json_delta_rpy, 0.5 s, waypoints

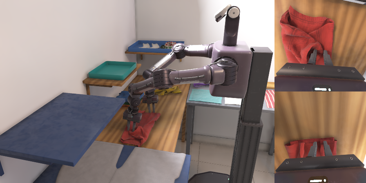R 533 -145 811, -10 0 -99, -99 0 10, 22. L 599 147 820, 14 0 -99, 99 0 14, 22. Base. Camera 161 1365 1624, 28 -88 -39, -96 -29 -3

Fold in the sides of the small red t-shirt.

{"right": {"position": {"x": 10.1, "y": 2.2, "z": 35.5}, "rotation": {"roll": 0.0, "pitch": -8.3, "yaw": 0.0}, "grip": 0.40}, "left": {"position": {"x": 11.5, "y": 2.5, "z": 35.2}, "rotation": {"roll": -0.2, "pitch": -8.9, "yaw": 0.0}, "grip": 0.40}, "base": {"forward": -0.2, "left": 0.2, "turn_left": 0.0}}
